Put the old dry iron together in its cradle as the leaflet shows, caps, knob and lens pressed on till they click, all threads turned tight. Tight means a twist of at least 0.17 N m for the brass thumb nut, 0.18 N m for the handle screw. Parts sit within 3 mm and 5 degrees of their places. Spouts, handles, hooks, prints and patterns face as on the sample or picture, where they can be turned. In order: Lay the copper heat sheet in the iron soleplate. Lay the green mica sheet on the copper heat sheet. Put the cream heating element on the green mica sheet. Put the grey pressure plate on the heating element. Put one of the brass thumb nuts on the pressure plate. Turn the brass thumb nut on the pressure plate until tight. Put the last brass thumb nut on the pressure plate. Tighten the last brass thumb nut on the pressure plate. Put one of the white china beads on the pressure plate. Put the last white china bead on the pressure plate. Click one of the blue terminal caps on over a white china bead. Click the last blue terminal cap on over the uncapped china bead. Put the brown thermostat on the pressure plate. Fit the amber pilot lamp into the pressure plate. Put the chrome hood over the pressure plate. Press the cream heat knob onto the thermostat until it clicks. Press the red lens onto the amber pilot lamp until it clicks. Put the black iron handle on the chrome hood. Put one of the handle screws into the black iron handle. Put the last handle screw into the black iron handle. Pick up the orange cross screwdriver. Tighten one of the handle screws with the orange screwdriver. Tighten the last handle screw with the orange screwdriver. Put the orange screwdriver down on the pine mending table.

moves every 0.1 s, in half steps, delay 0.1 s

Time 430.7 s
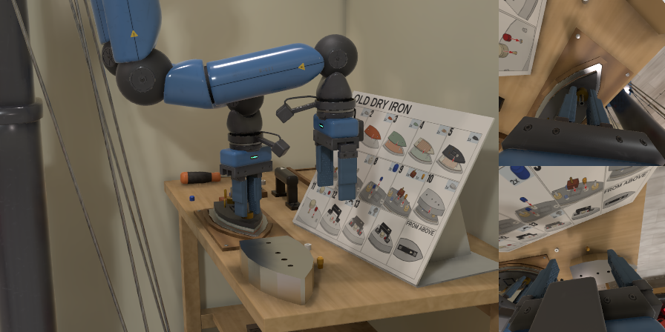C513 R536595600500600500527500404094e456542598 L497617646500600500423500436022e433541692

L500500500500586500500
L500500500500598500500
L500500500500604500500
L500500500500604500500
L502500501500604500500
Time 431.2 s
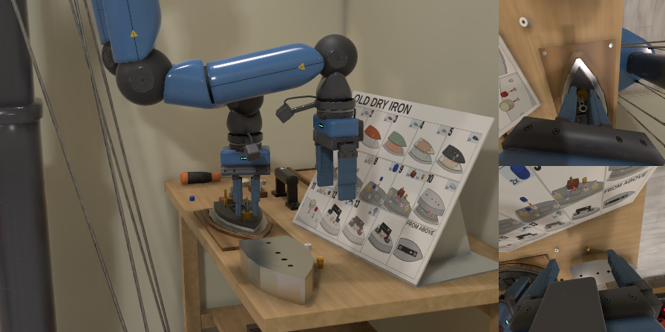C513 R536595600500600500527500404094e456542598 L497617646500600500401500513022e434541692

L502500501500606500500
L502500501500604500500
L502500501498604499500
L503500500498604499500
L503500500500604500500
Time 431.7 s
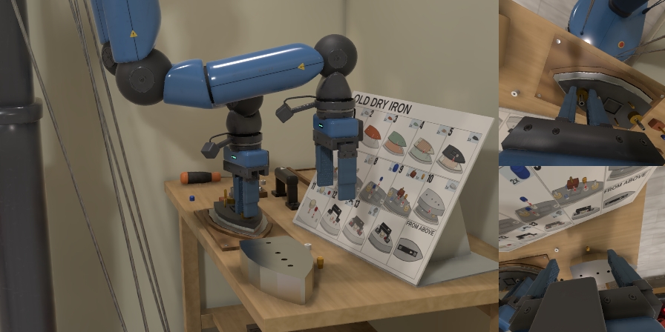C513 R536595600500600500527500404094e456542598 L496617646500600500457500590022e433541692

L503500500498604499500
L503500500498604499500
L503500500500604500500
L502500497500606500500
L502500497500606500500
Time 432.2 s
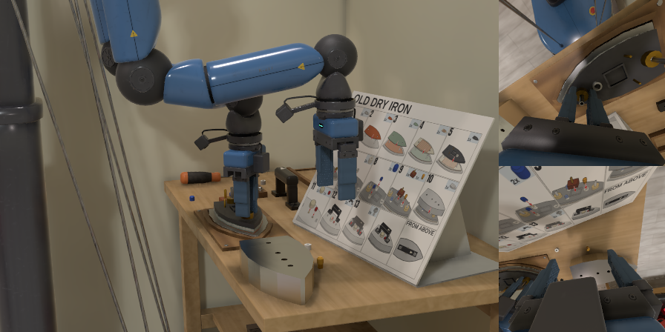C513 R536595600500600500527500404094e456542598 L496617646500600500561500580022e433541692

L502500497498604499500
L502500497500604500500
L502500497500604500500
L501500496499604502500
L501500496499604502500
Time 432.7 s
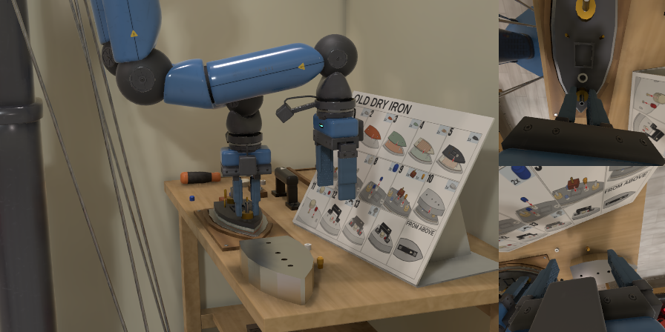C513 R536595600500600500527500404094e456542598 L497617646500600501600500502022e433541692

L500500497497606500500
L500500497499606502500
L500500497500604500500
L500500497500604500500
L500500497500604500500
